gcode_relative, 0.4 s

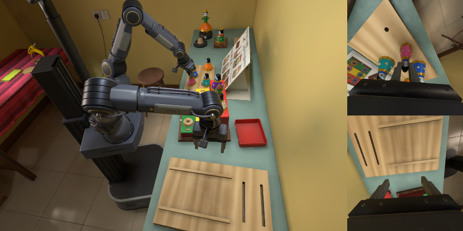R 469 -409 1022, 0 1 -100, -93 36 0, 86. L 506 238 898, 28 18 -94, -54 84 0, 18. Base. Camera 361 -833 1670, -1 69 -72, 99 -11 -12

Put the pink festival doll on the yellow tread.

T1 G91 G1 X0.3 Y0.1 Z-0.1
T2 G91 G1 X-2.6 Y-10.4 Z29.1 A0.4 B-0.3 C-1.3 S15.2
